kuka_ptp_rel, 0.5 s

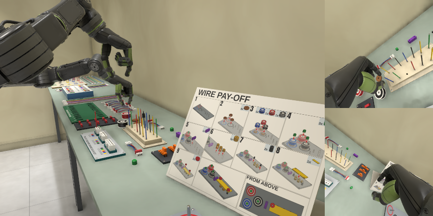R joints 115 48 -82 103 -99 90 -125, 501 -195 328, 1 0 -100, 100 0 1, 20, tips 15 22 124, 15 71 125, 7 44 74, -10 40 66, -21 40 59. L joints 79 39 -69 83 54 -73 43, 636 207 143, 3 -1 -100, -100 0 -3, 7, tips 15 -31 125, 15 -62 126, 6 -44 74, -10 -40 66, -21 -39 60. Torso joints 355. Base. Camera 266 -1018 424, 40 88 -24, 90 -42 -5

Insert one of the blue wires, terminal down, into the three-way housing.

R: GRIP(19.9)
L: PTP_REL {A1 -3.63, A2 -1.29, A3 -0.71, A4 -2.74, A5 -2.65, A6 4.23, A7 0.08}
L: GRIP(6.8)
